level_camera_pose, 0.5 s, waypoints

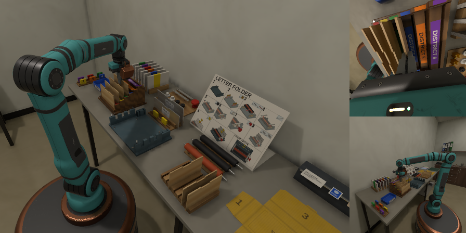R -272 662 1211, 0 100 0, 78 0 63, 3. Camera 802, 4 59 80, 100 -6 0
R432666553500600500578500563003

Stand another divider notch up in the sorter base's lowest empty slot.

R432663553500600500578500563018
